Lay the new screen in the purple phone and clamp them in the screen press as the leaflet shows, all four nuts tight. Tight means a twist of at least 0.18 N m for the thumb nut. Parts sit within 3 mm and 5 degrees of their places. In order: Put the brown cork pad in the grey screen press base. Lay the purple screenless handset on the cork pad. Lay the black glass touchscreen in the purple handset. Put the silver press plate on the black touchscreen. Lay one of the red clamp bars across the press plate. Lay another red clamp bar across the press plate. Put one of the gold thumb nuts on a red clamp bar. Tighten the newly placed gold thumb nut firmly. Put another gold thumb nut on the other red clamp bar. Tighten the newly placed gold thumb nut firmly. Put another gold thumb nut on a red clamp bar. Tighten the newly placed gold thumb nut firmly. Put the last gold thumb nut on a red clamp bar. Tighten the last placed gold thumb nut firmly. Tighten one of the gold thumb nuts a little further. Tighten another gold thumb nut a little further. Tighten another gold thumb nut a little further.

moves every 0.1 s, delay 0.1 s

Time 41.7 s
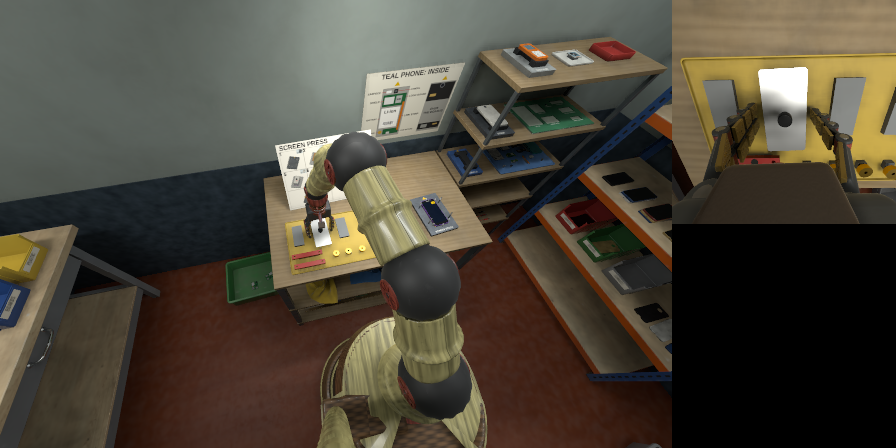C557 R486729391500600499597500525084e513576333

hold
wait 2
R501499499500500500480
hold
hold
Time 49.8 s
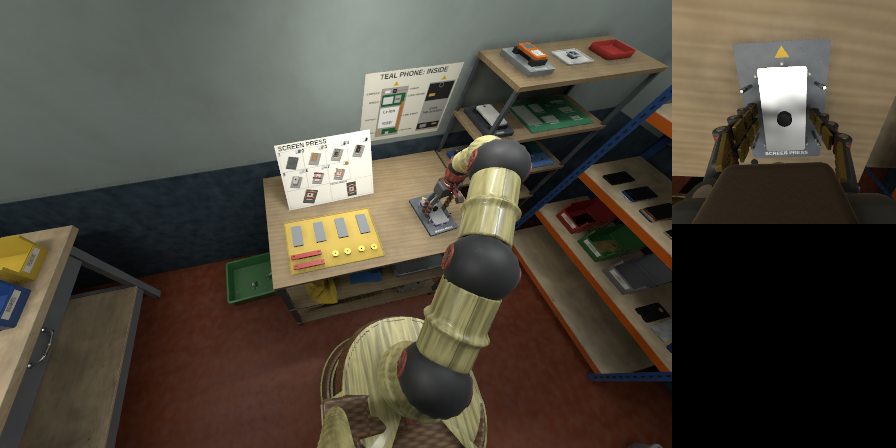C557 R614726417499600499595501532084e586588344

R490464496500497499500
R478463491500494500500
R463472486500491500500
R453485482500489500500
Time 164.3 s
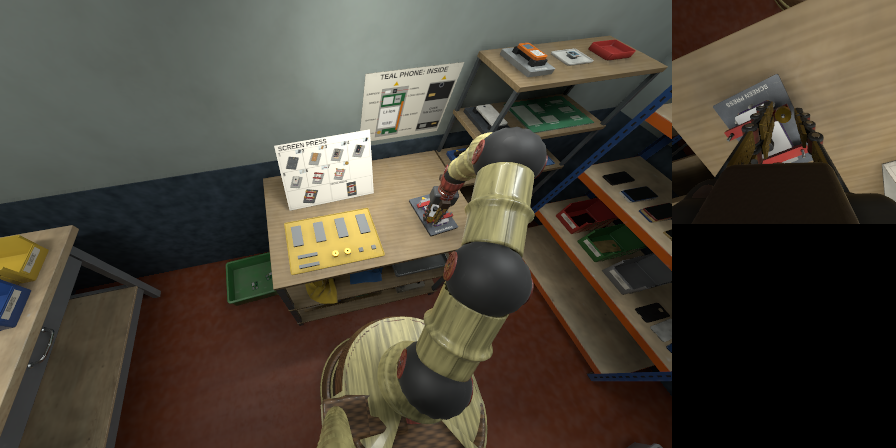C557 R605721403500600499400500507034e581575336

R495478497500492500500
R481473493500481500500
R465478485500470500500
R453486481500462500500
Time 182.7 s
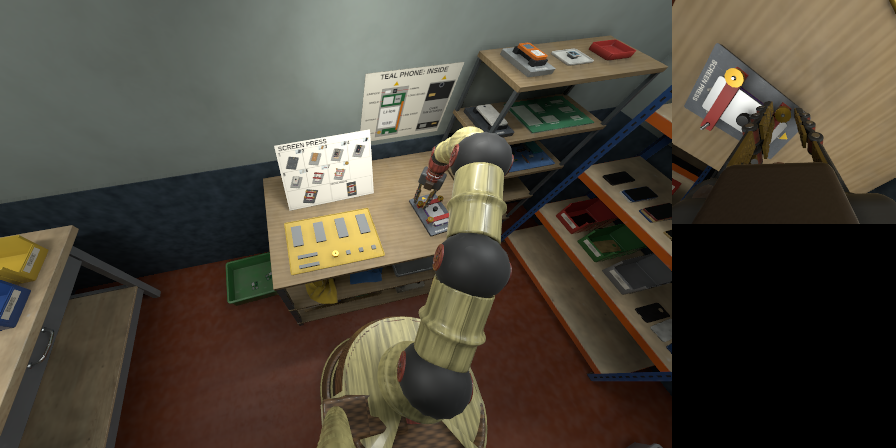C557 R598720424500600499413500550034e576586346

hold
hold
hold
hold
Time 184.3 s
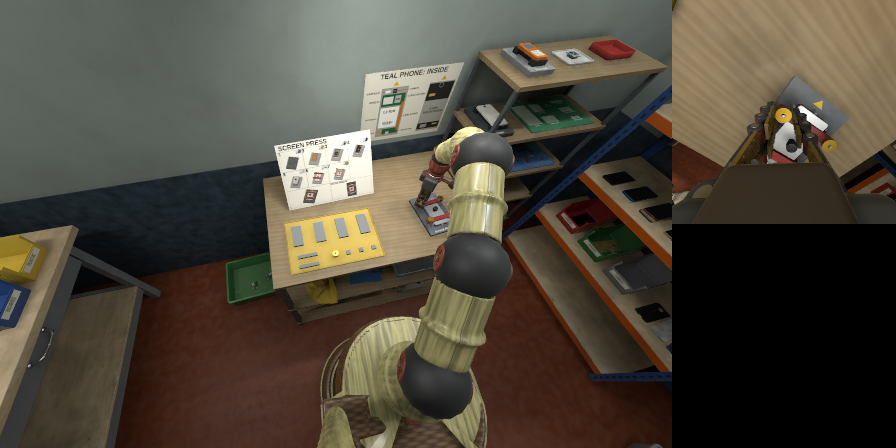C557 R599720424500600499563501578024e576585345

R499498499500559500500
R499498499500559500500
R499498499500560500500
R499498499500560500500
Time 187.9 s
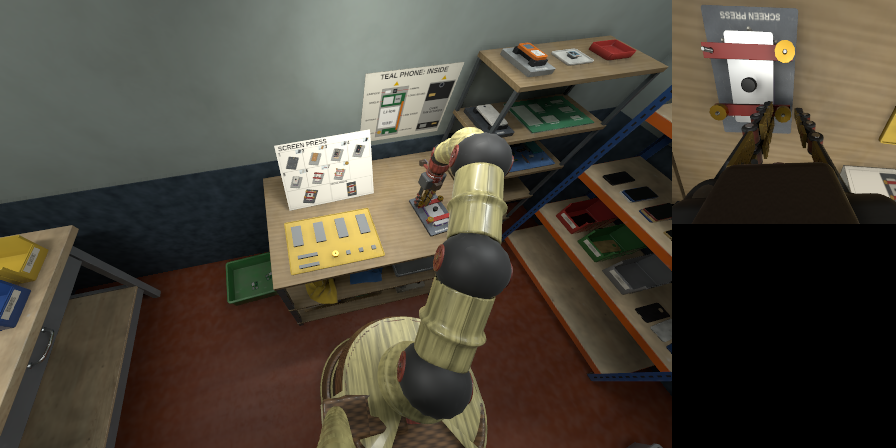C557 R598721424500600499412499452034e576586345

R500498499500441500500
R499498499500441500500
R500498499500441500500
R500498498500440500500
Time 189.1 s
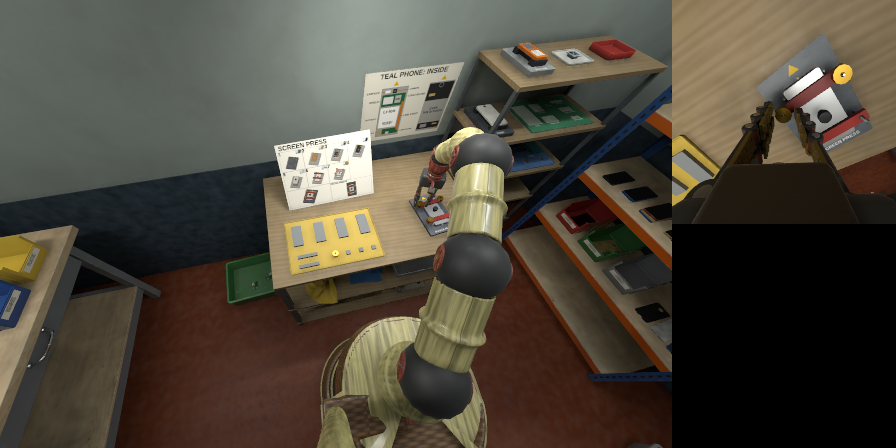C557 R599721424500600499598500483034e576586345

R499498500501440500500
R499498499500440500500
R499498499500440500500
R499498499500441500500
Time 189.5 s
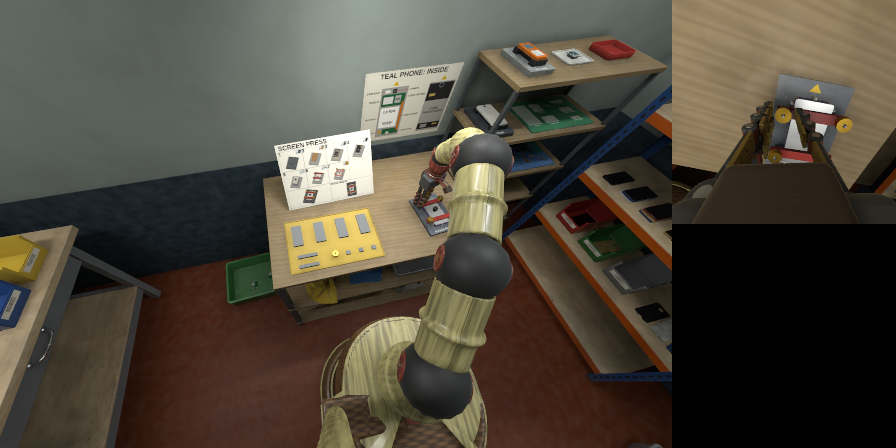C557 R599721424500600499579501561034e576586345

R499498499500441500500
R498498499500441500500
R498498499500440500500
R499498498501440500500
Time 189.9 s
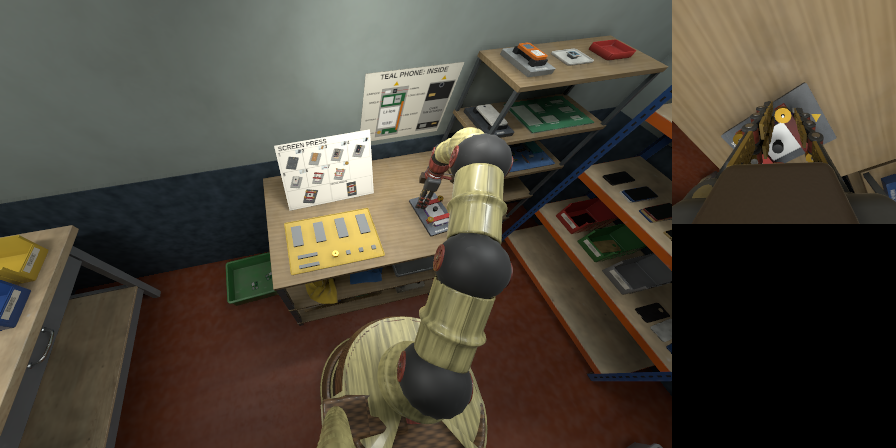C557 R599721424500600499510501599034e576586345

R499498498501440500500
R499498498500441500500
R499498499500441500500
R499498499500453500500
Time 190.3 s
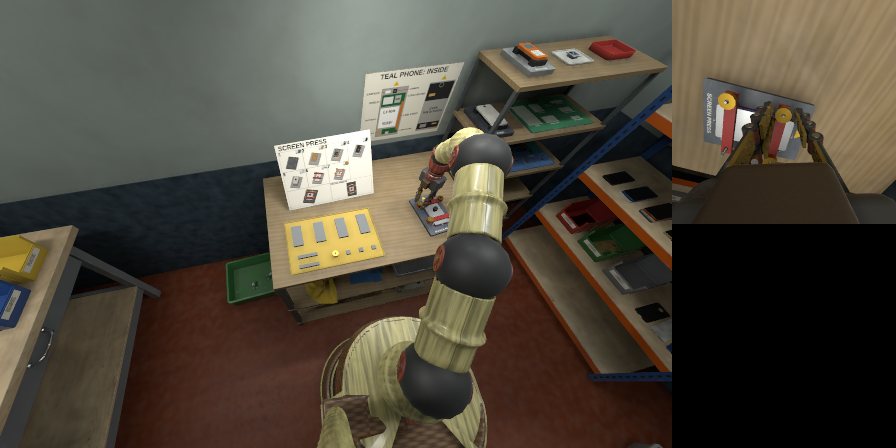C557 R599721424500600499434501575034e576586345

R499498499500475500500
R499498498500492500500
hold
hold
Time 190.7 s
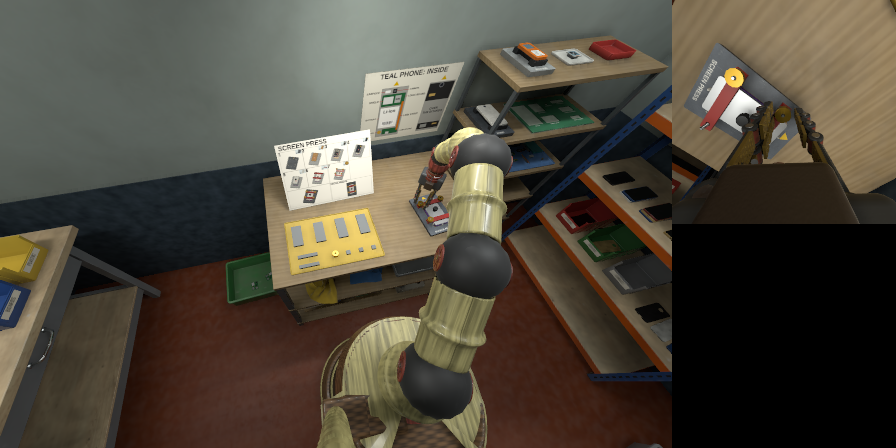C557 R599721424500600499413501549034e576586345

R499498499501501500483
hold
Re500502508
hold
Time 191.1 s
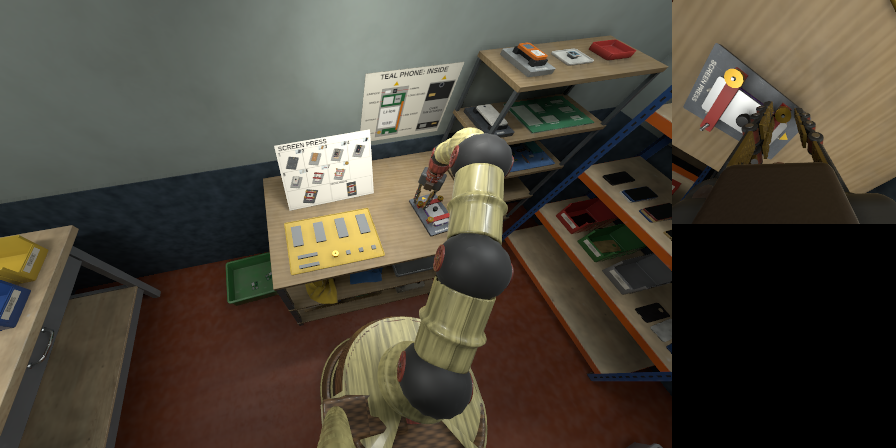C557 R598721424500600499413500550034e576586345

hold
hold
R499497499
hold
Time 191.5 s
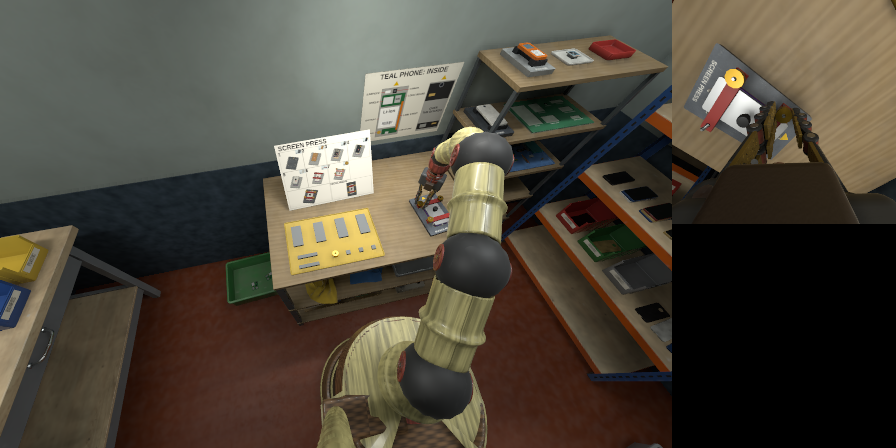C557 R598721424500600499413500550025e576585346

hold
R499497500500500500492
R499497500500503500500
R499497500500523500500
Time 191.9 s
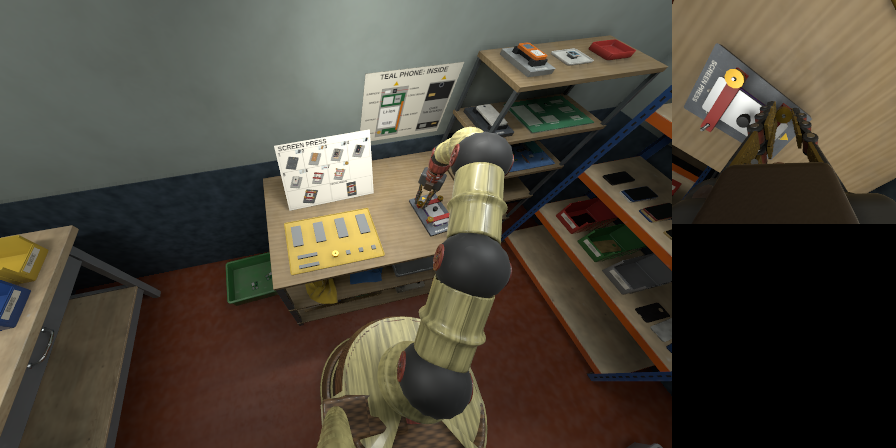C557 R598721424500600499413500550024e576585346

R499497500500544500500
R499497500500557500500
R499497500500560500500
R499497500500560500500
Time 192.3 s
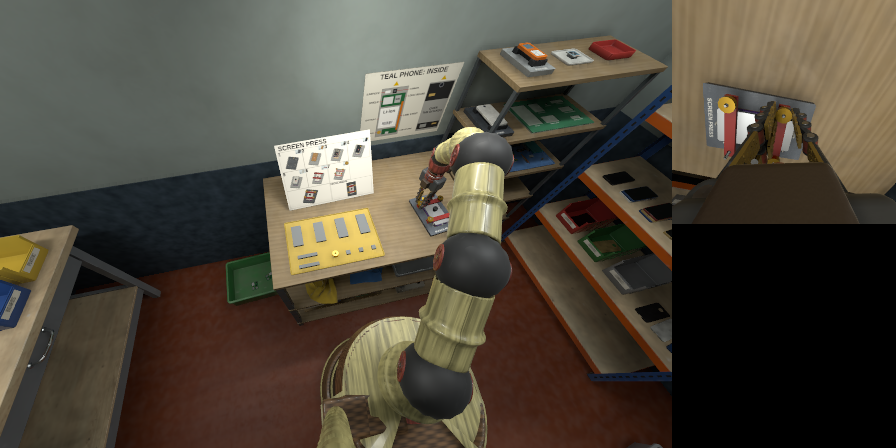C557 R598721424499600499455501590024e576586346

R499497500500560500500
R500497500500560500500
R500497500500561500500
R500497499500561500500
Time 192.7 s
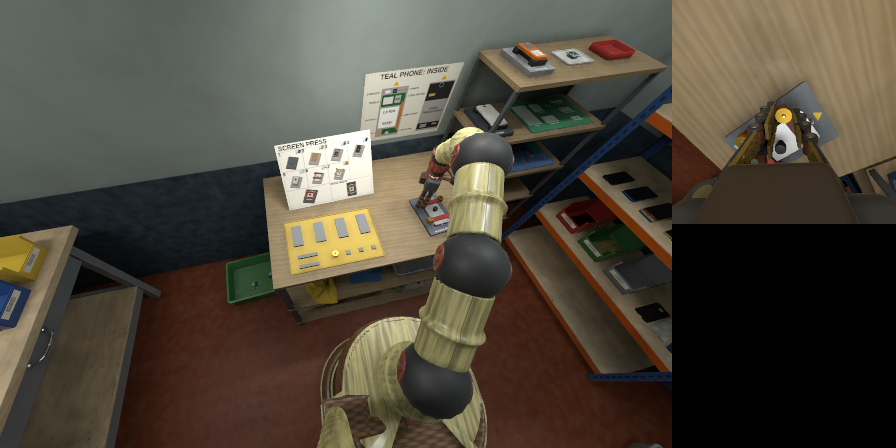C557 R599721424500600499535501594024e576586346

R500497499500560500500
R500497499500560500500
R500497499500560500500
R499497499500560500500
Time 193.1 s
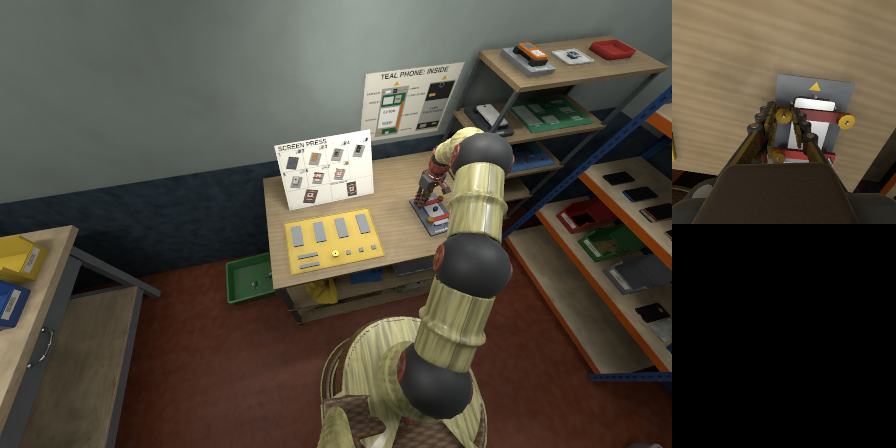C557 R599721424500600499593500537024e576585345

R499497499500559500500
R499497499500559500500
R499497499500560500500
R499497498500560500500
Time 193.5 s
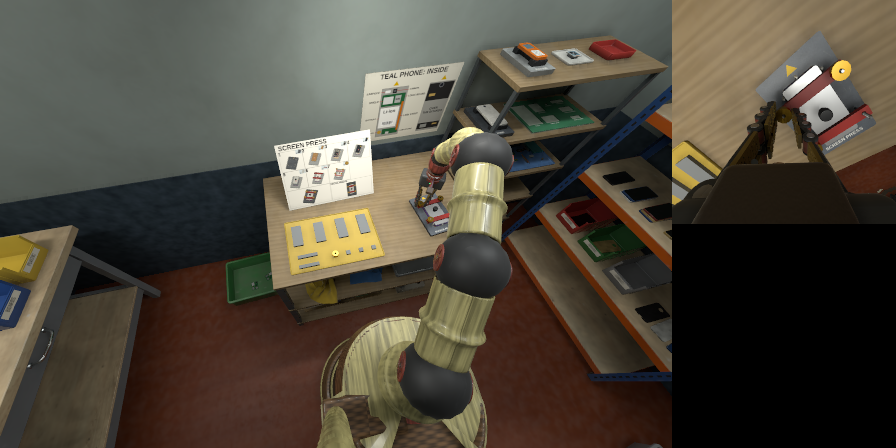C557 R599721424500600499591499457024e576586345

R499497498500560500500
R499497498500559500500
R499497498500559500500
R498497499500560500500
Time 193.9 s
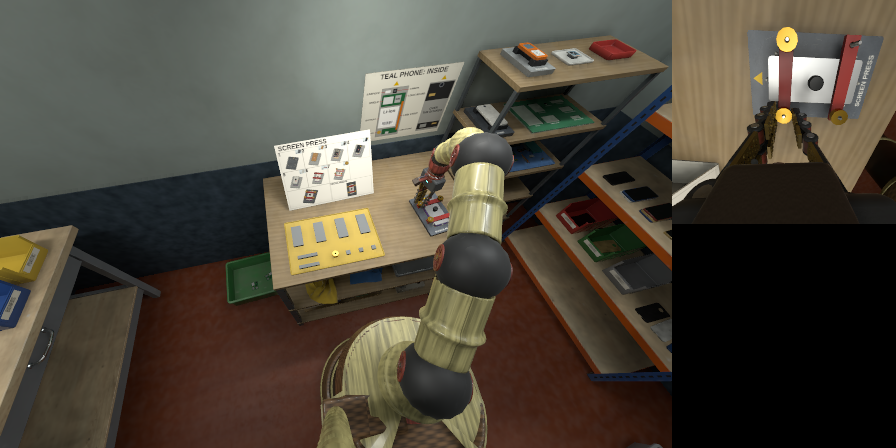C557 R599721424500600499530499405024e576586345

R498497499500560500500
R498497499500560500500
R498497499500559500500
R498497499500560500500
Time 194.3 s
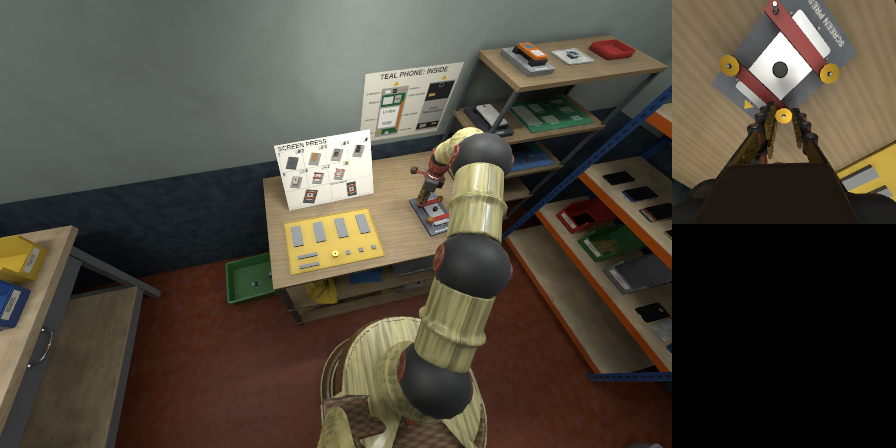C557 R598721424500600499450499413024e576586345

R498497499500560500500
R498497500500560500500
R498497500500555500500
R498497500500536500500
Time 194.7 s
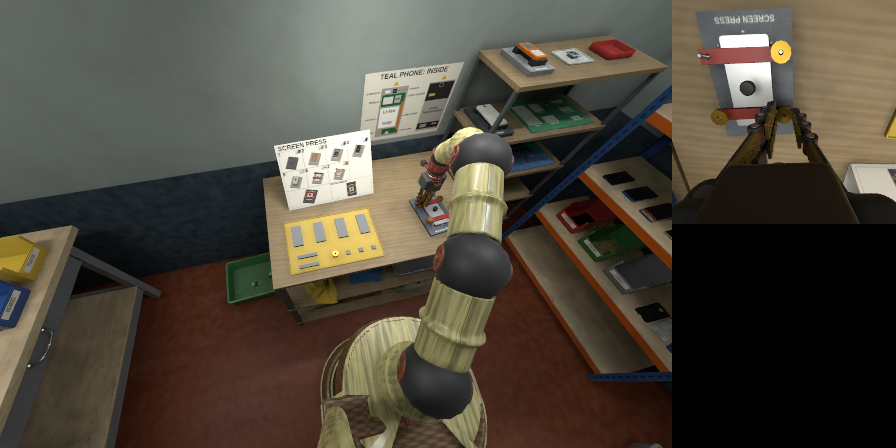C557 R598721424500600499403500477024e576586345

R498497500500515500500
R499497500500503500500
hold
hold
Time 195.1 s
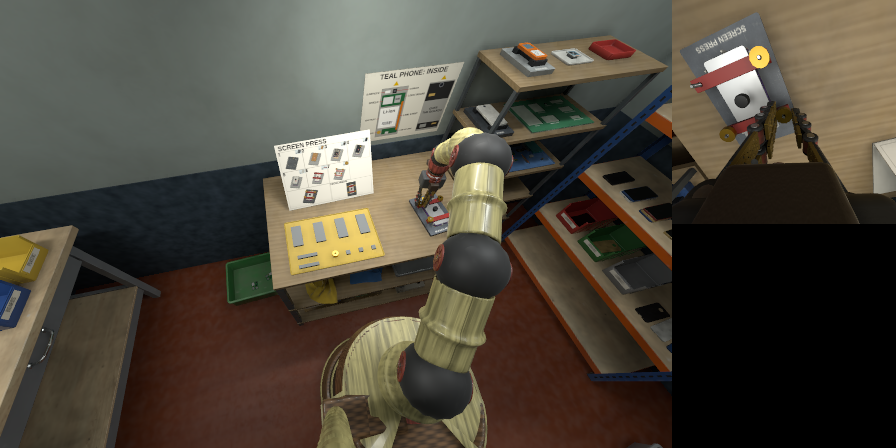C557 R598721424500600499400500500024e576586345

R498497500500499500510
hold
Re500501505
hold
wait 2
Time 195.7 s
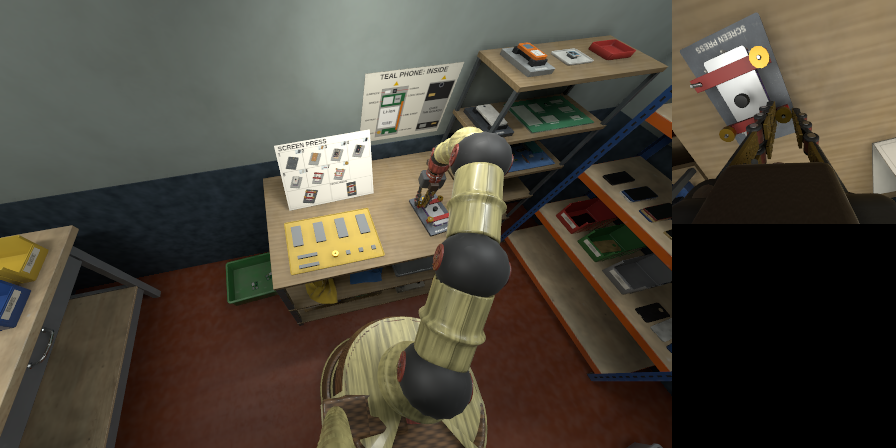C557 R598721424500600499400500500029e576586346

R500498498500500500500
hold
R500498498500488500500
R499498498500466500500
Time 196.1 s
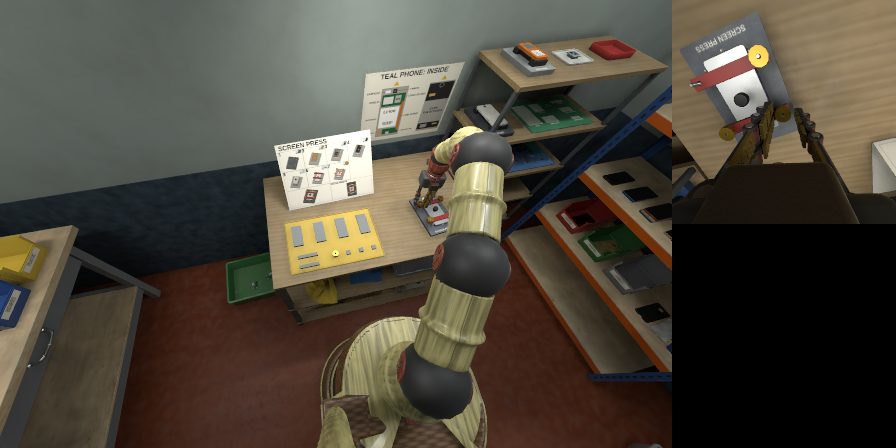C557 R598721424500600499400500500034e576585346

R499498498501448500500
R499498499501441500500
R500498498500440500500
R500498499500440500500
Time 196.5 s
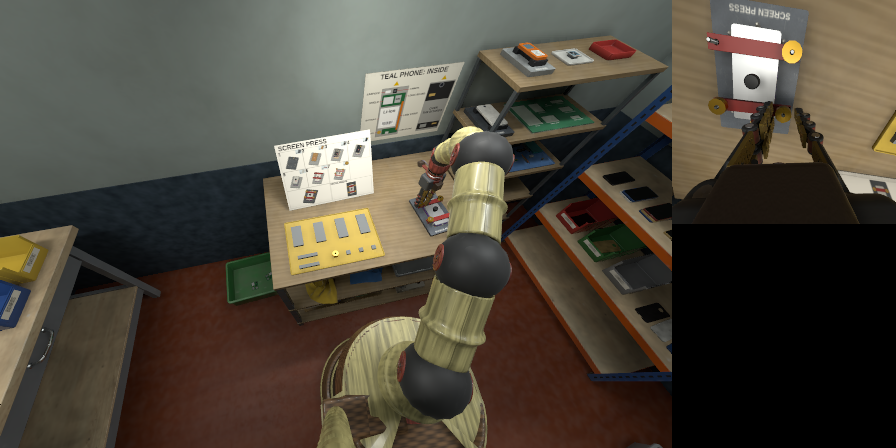C557 R598721424500600499418499443034e576585345

R500498499500441500500
R499498499500441500500
R499498498500441500500
R499498498500440500500
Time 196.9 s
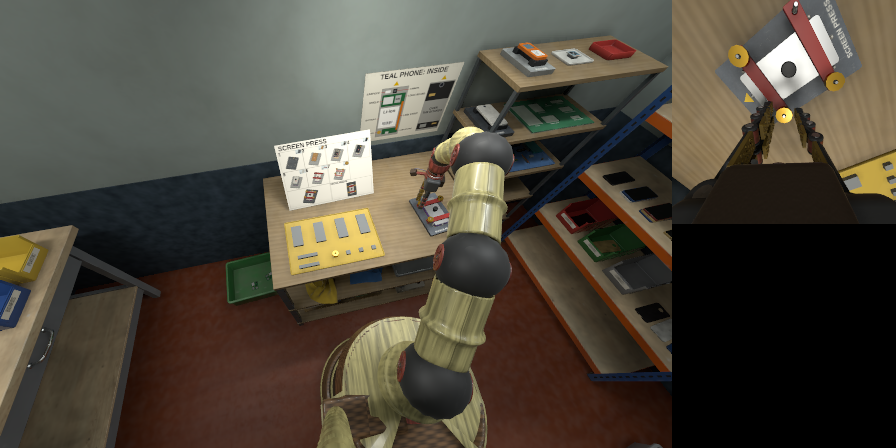C557 R599721424500600499485499401034e576585346

R500498499500440500500
R500498499500440500500
R500498499500441500500
R500498499500441500500
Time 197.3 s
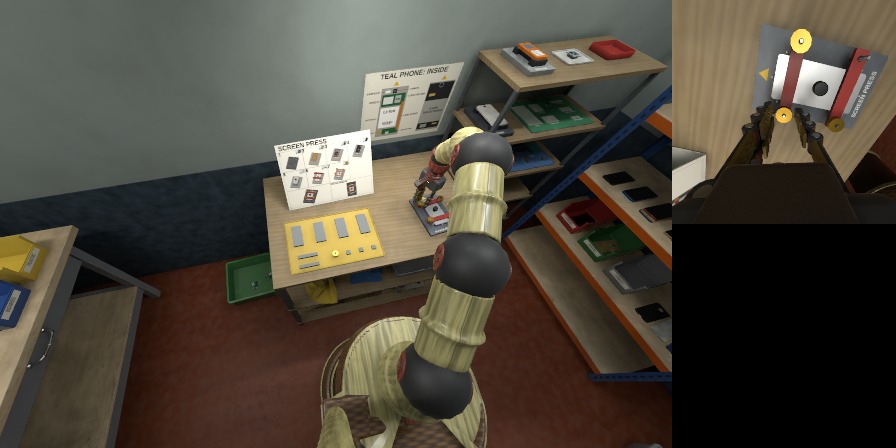C557 R599721424500600499563499422034e576585346

R500498500500441500500
R499498500500440500500
R499498499501440500500
R499498499501441500500
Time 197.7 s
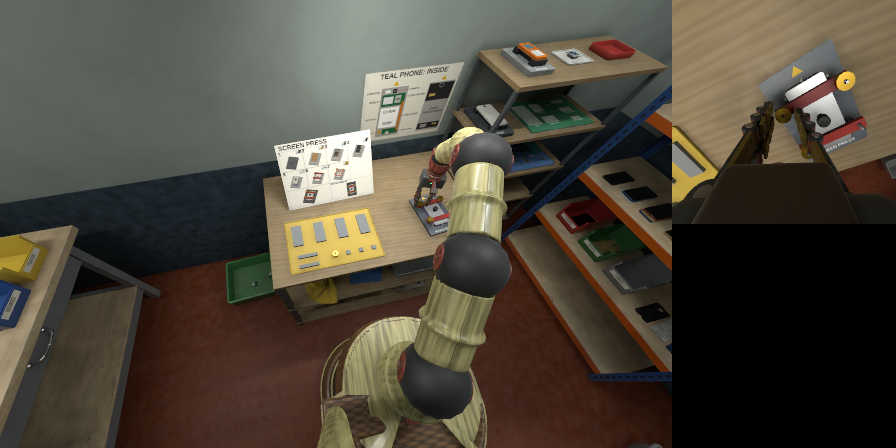C557 R599721424500600499600500493034e577586346

R499498499500441500500
R499498499500440500500
R499498499500440500500
R499498499500441500500
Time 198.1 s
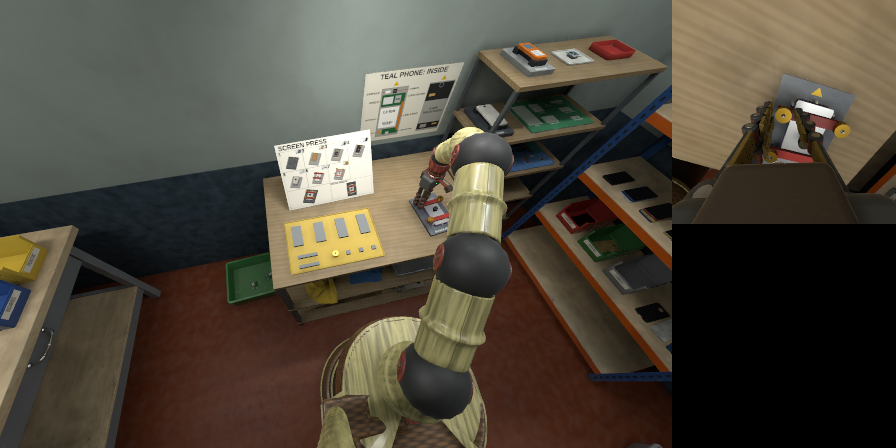C557 R599721424500600499573501569034e577586346

R498498499500441500500
R498498499501441500500
R499497499501440500500
R499497499501440500500
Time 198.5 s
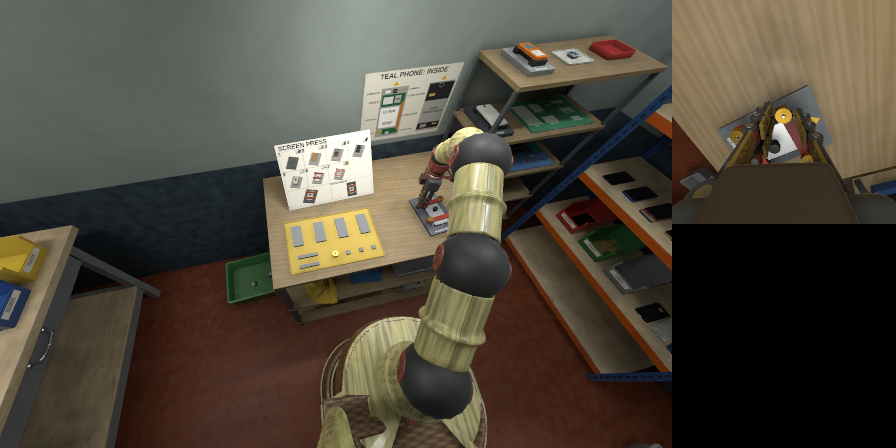C557 R599721424500600499500501600034e576586346

R499498498500440500500
R499499498500441500500
R499499499500453500500
R499498499500475500500
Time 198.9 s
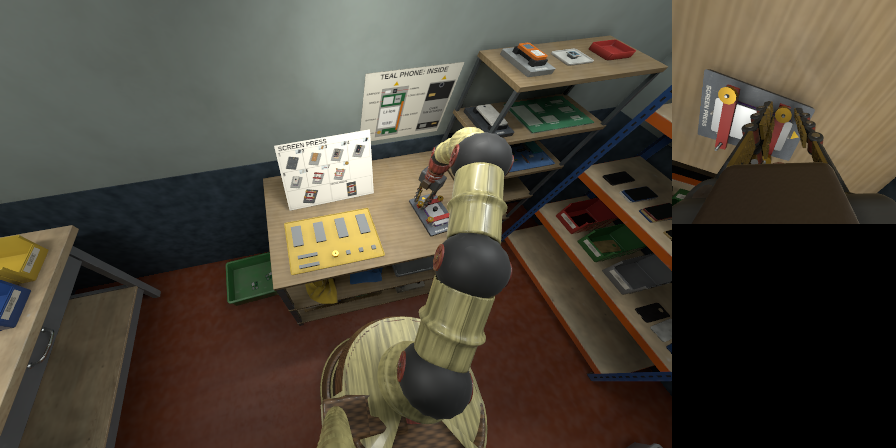C557 R599721424500600499426501567034e576586346

hold
hold
hold
R499498499501500500483
hold
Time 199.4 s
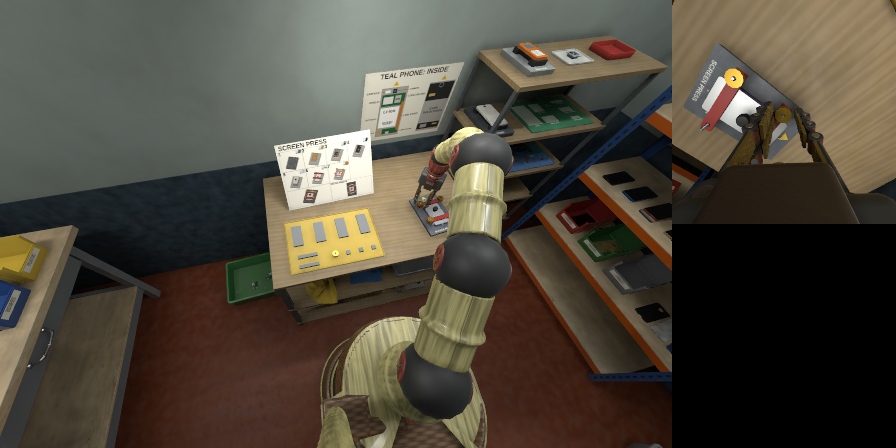C557 R598721424500600499413500550034e576586346

hold
hold
hold
hold
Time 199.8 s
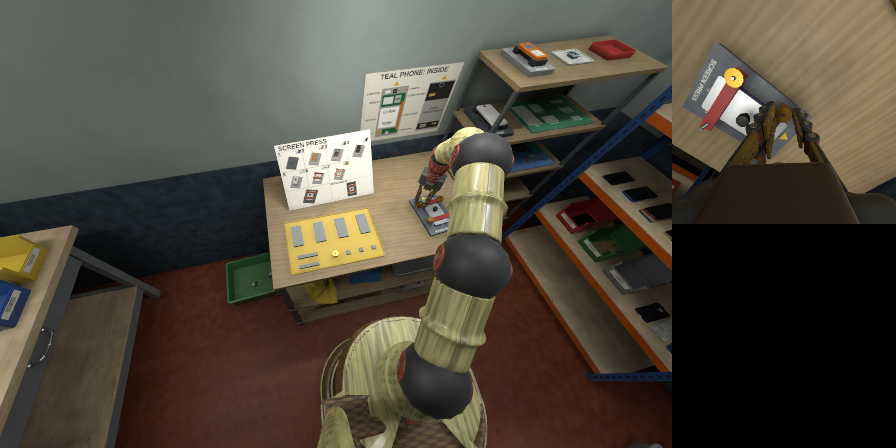C557 R599721424500600499413500549025e576586345

hold
R498498499500500500492
R498498499500504500500
R498498499500523500500
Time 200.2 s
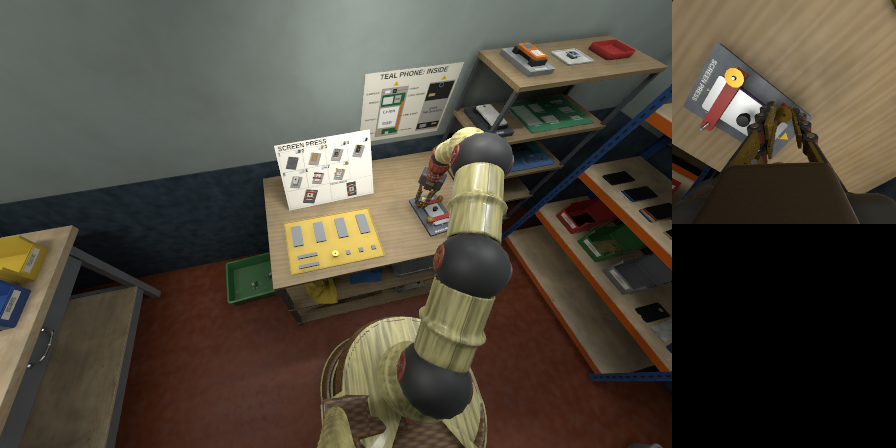C557 R598721424500600499413500549024e576586345

R499498499500544500500
R499498499500557500500
R499498499499560500500
R499498499500560500500
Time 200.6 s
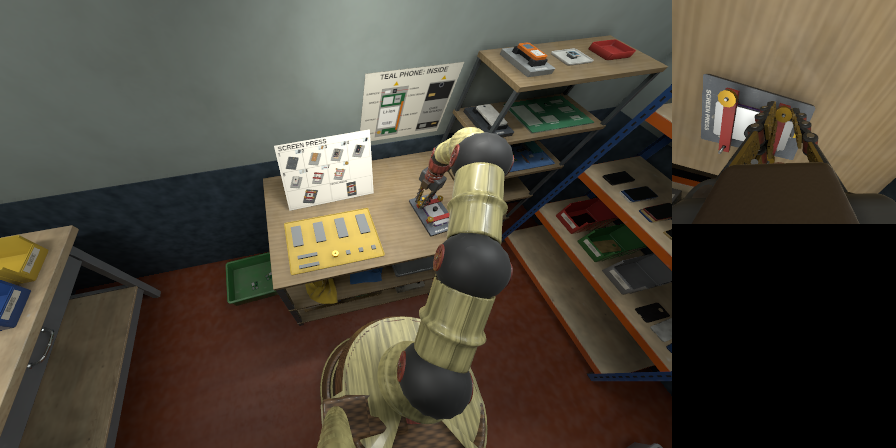C557 R599721424500600499447500585024e576586345

R499498499500560500500
R499498500500560500500
R499498500500560500500
R499498500500560500500
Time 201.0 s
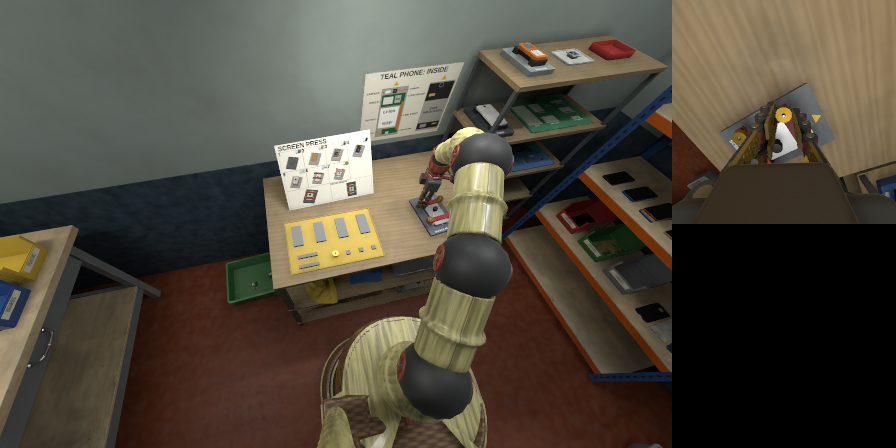C557 R599721424500600499526501597024e576586346

R499498500500560500500
R499498500500560500500
R499498500500560500500
R499498500500560500500
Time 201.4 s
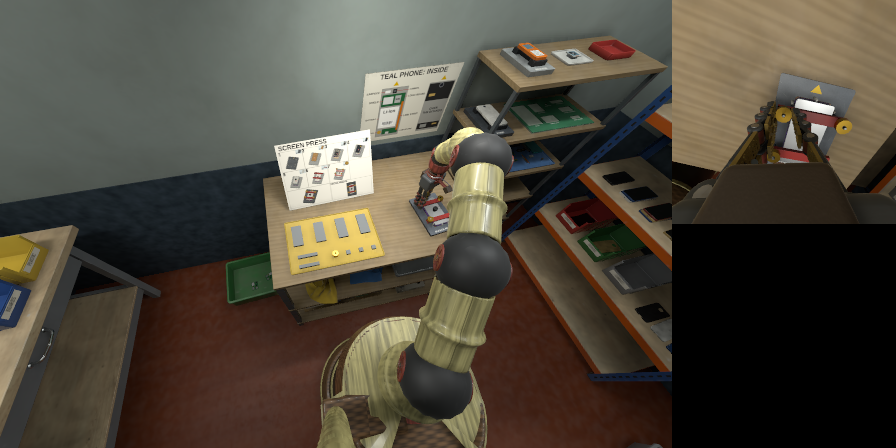C557 R599721424500600499588500547024e576586346

R499498499500560500500
R499498499501560500500
R499498499501560500500
R499498499501560500500
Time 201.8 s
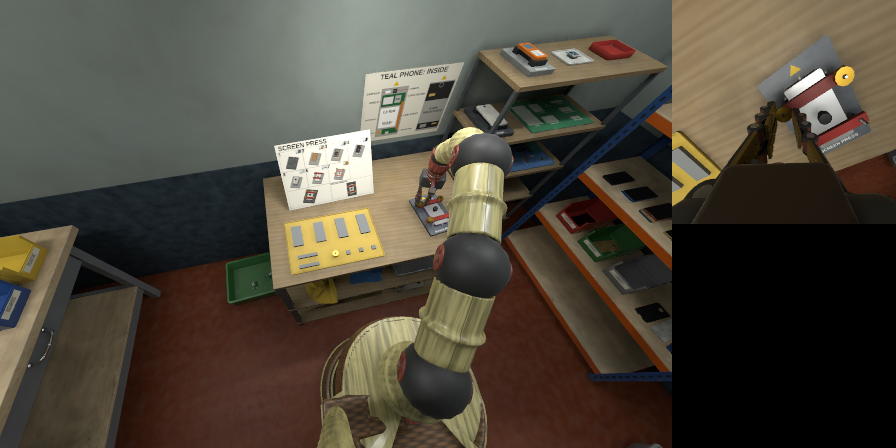C557 R599721424500600499594500467024e576586346

R499498499500560500500
R499498499500559500500
R499498499500559500500
R499498499500560500500
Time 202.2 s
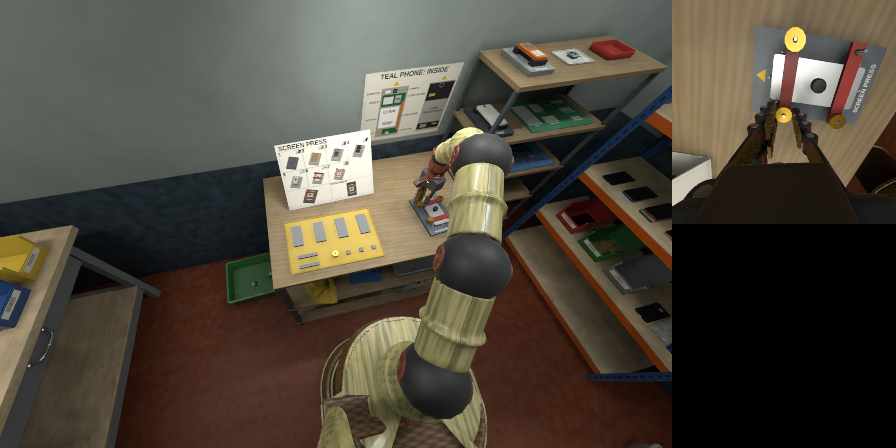C557 R599721424500600499540499408024e576586345

R499498499500560500500
R499498499500559500500
R499498499500559500500
R499498499500560500500
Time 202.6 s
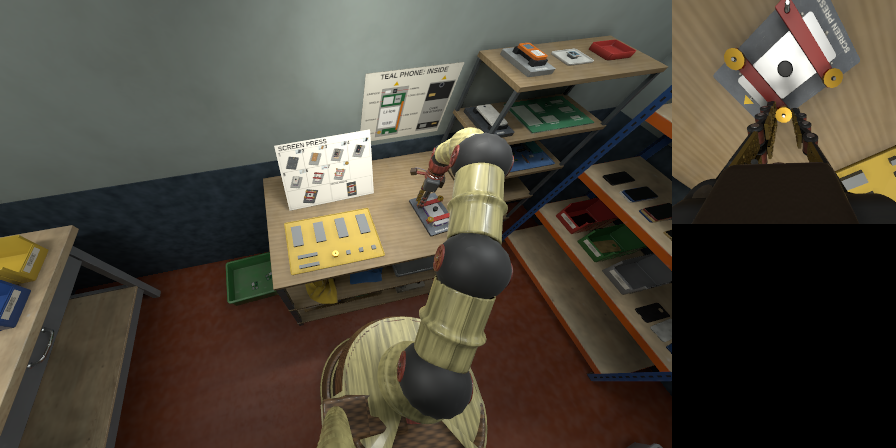C557 R599721424500600499460499408024e576586345

R499498499500560500500
R499498499499560500500
R499498499499556500500
R499498499500537500500
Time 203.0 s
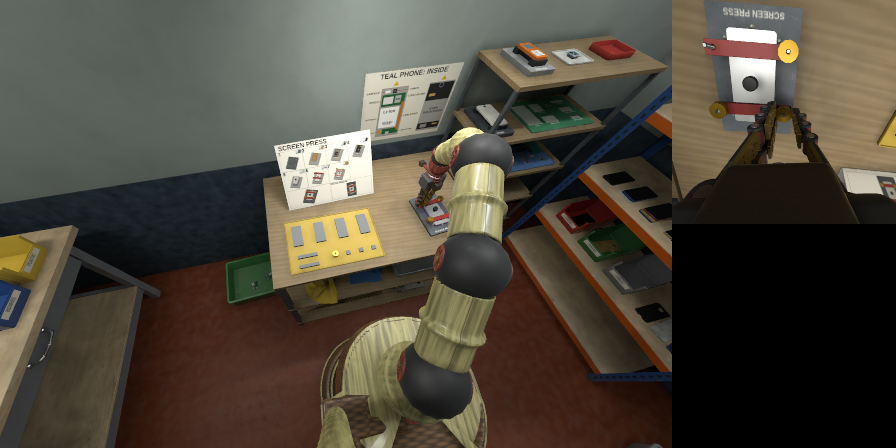C557 R599721424500600499405500467024e576586345

R499498499500515500500
hold
hold
R499498498500500500510
hold
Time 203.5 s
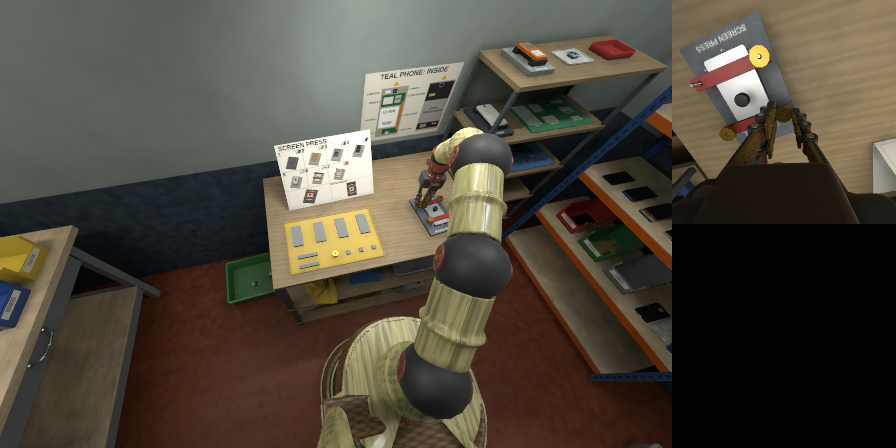C557 R599721424500600499400500499024e576586345

hold
hold
R499498499
hold
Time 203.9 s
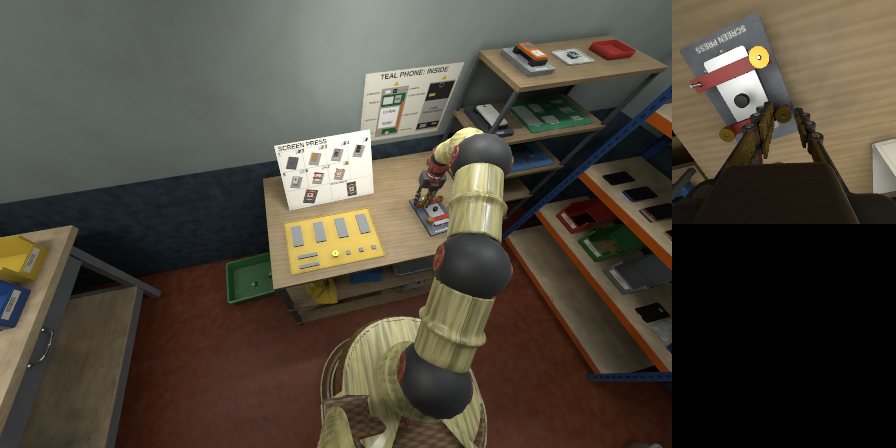C557 R599721424500600499400500499034e576586345

hold
hold
R498487499500498500500
R495477496500494500500
R482472489501486500500
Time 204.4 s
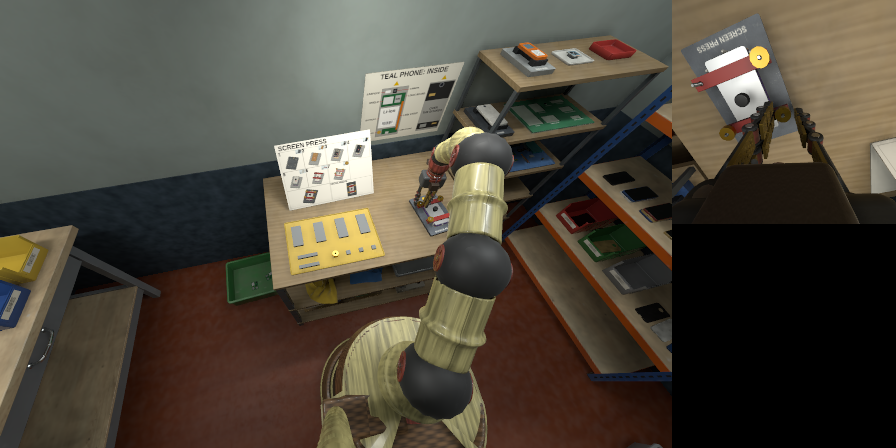C557 R598719424500600499400500498034e576585345

R467478478500478500500
R455486472500473500500
R451493470499470500500
R451498469499468500500
